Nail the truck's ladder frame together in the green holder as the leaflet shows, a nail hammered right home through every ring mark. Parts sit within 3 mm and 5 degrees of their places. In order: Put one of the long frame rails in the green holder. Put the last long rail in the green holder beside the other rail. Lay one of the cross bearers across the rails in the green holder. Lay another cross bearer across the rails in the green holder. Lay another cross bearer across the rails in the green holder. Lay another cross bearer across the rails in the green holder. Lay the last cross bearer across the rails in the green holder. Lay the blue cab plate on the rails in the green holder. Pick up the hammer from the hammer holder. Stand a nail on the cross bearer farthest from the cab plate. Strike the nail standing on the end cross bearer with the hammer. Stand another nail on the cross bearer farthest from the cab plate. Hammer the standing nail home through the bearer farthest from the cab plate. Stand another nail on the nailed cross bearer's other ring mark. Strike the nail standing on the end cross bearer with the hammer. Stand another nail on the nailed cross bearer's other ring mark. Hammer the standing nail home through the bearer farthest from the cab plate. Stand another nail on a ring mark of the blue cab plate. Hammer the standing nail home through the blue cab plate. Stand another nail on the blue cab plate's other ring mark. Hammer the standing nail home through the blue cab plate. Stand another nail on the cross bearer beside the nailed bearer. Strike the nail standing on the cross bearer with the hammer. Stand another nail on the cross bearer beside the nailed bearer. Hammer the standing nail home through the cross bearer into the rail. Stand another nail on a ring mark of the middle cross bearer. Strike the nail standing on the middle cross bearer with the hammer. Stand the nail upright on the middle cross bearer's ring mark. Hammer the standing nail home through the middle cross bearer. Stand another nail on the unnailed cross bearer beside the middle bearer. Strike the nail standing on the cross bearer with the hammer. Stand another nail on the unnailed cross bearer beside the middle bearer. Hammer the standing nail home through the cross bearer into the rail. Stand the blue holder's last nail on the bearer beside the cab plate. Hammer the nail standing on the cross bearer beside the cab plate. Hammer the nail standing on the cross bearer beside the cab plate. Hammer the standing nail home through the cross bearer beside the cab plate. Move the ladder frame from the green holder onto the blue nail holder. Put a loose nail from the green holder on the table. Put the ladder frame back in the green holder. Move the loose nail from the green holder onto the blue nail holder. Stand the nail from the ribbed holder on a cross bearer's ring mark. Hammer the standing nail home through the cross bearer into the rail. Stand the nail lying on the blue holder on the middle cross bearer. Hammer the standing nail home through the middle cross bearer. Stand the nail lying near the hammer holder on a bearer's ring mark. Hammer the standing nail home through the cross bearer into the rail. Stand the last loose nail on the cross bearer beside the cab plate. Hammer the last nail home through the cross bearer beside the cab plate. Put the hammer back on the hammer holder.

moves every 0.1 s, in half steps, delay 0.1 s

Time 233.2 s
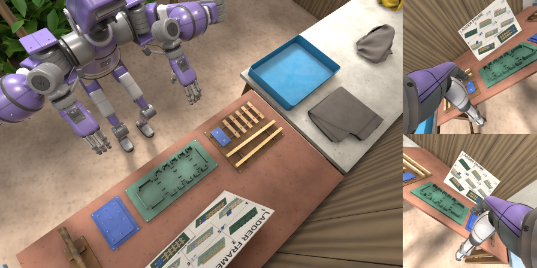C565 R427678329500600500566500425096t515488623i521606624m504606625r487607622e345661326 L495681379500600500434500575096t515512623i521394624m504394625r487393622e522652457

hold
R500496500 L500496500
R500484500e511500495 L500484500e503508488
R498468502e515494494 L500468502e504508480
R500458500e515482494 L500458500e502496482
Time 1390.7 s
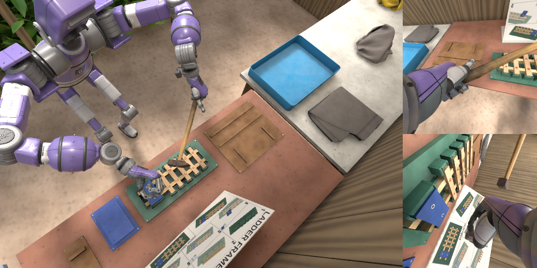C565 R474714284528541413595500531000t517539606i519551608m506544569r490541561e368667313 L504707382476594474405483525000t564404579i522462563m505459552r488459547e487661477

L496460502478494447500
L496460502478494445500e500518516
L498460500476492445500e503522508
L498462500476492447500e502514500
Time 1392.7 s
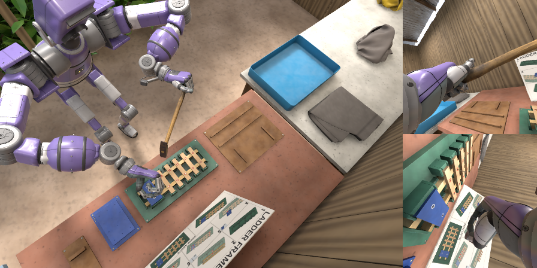C565 R474714284528541413595500531000t517539606i519551607m506544569r490541561e368668313 L506707381560562449431572506000t564404579i522463562m505459552r488459548e490675472

L498562500
hold
L496498502
hold
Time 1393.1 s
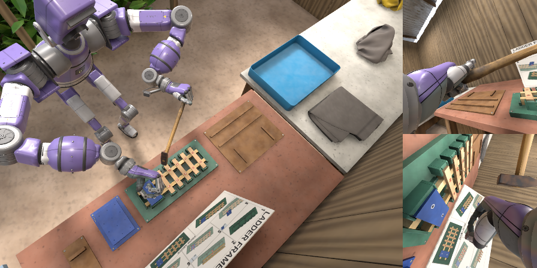C565 R474714284528541413595500531000t517539606i519551607m506544569r490541561e368667313 L505714381560561449431573506000t565404579i522463562m505459552r488459548e490679471

hold
L500500500
hold
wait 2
L497360475446498514500e497468510
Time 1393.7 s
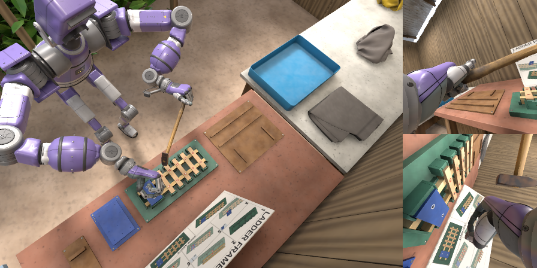C565 R474714284528541413595500531000t517539606i519551607m506544569r490541561e368667313 L506715381560561449431572506000t565404579i522463562m505459552r488459548e490679471

L492268461413498521500e496440504
L494436495473500507500t497499500e497484506
Re502498500 L506698535564500489500t501502502e505556494
L518822552609500478500e506588460
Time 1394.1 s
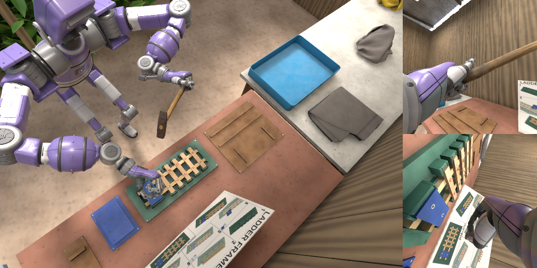C565 R474714284528541413595500531000t517539606i519551607m506544569r490541561e368667313 L505698378558553438427568491000t563402578i522463561m505459552r488459548e490677471

L511790549599502479500e501586436
L496558514519502496500e499520490
L490330479446500516500e497448546
L490200449409500522500e495410544
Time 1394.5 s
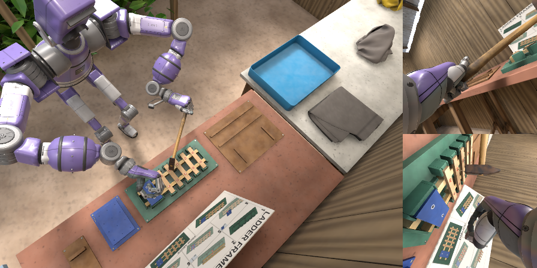C565 R474714284528541413595500531000t517539606i519551607m506544569r490541561e368667313 L507731384562566456432572513000t561400575i522462562m505459552r488460547e491682470

Rt500503499i500498499 L485206450405500520500t499501502e494418513
L493434493481500504500t500501501e498482502
Rt500502499 L506692533568500485500t501501501e505550492
L516822552611500476500e506588460
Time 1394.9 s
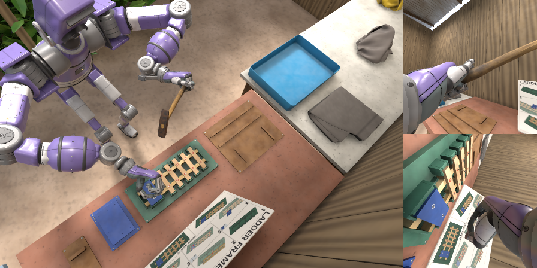C565 R474714284528541413595500531000t517540606i519551608m506544569r490541561e368667313 L505698377557553437427568490000t562402578i522463562m505459552r488459547e490677471

L510794551601502477500e503586440
L498558514519502496500e499518490
L490332479448500514500e499446546
L490202449409500520500e496408540
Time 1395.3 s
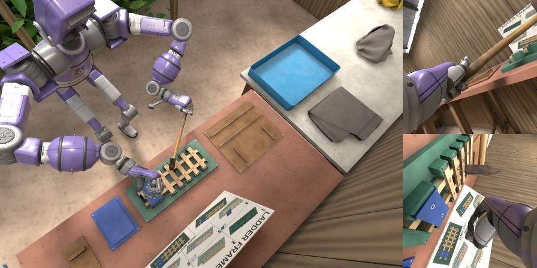C565 R474714284528541413595500531000t517539606i519551607m506544569r490541561e368667313 L507731384562566457432572514000t562400575i522462562m505459552r488460547e491682470

L485208450405500520500t499502502e494420513
L493434493481500504500t499501501e499484508
L506688533566500485500t502502501e505548492
L516824552611500476500e506588460
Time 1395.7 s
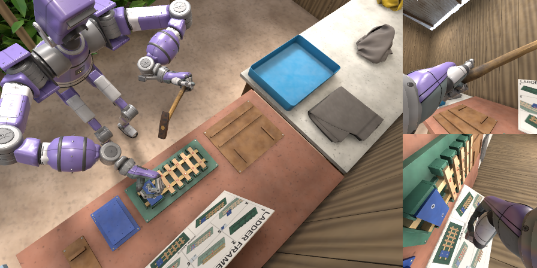C565 R474714284528541413595500531000t517539606i519551607m506544569r490541561e368667313 L505699378558553438428568491000t561402578i522463562m505459552r488459547e490678471

Ri501499499 L510792551601502477500e501588438
L498558514519502496500e499518490
Rt501501499 L492354483456500513500e499454544
L493336475457500511500e498444534
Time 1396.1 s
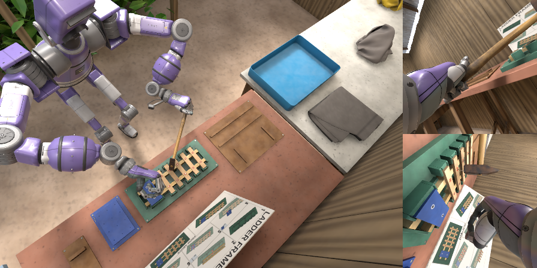C565 R474714284528541413595500531000t517539606i520551607m506544568r490541561e368667313 L507732384562566457433573514000t561399574i522462562m505459552r488460547e491683469

L495426489t500502502
L500492500t500502502
Lt501501501
L498474496490500501500
